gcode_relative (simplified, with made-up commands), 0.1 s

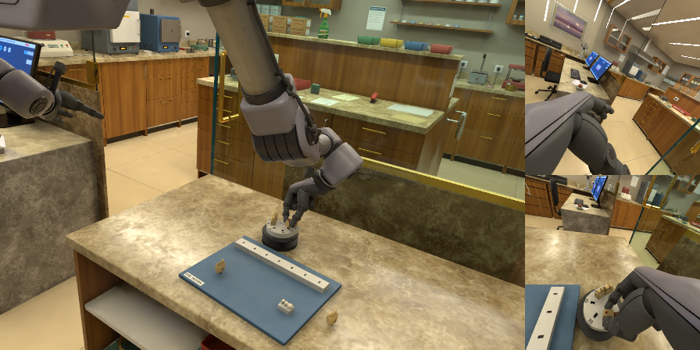R 481 -334 76, -28 19 -94, 79 60 -12, 2, tips 14 33 124, 21 56 125, 5 45 63, -12 43 56, -28 40 51. L 423 217 310, 80 -37 -47, -43 -90 -3, 96, tips 15 12 123, 26 -105 124, 5 -106 125, -16 -106 122, -40 -102 103. Base. Camera -429 -424 580, 90 18 -39, 23 -97 9

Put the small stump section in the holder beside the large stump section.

T1 G91 G1 X-0.1 Y0.0 Z-1.6 A0.0 B0.0 C0.0 S0.0
